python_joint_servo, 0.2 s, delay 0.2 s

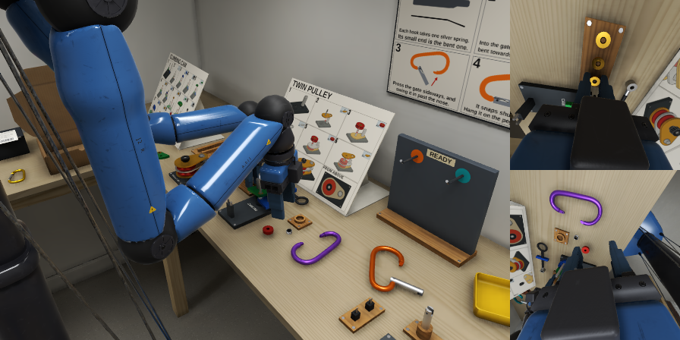R joints -4 -4 123 0 -113 69, 408 -195 148, 10 0 -99, -90 -41 -10, 51. L joints -16 20 70 0 -90 101, 537 82 27, 0 0 -100, 100 -9 0, 19. Torso joints 831. Base. Camera -83 -731 652, 53 69 -49, 78 -63 -4
right.servo_j([-0.066, -0.078, 2.148, -0.003, -1.965, 1.208])
right.gripper.move(0.051)
left.servo_j([-0.286, 0.347, 1.225, -0.001, -1.573, 1.765])
left.gripper.move(0.019)
torso.move(0.831)
base.move(0.000, 0.000, 0.000)

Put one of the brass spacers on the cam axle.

left.servo_j([-0.287, 0.339, 1.373, -0.001, -1.712, 1.766])
left.gripper.move(0.010)
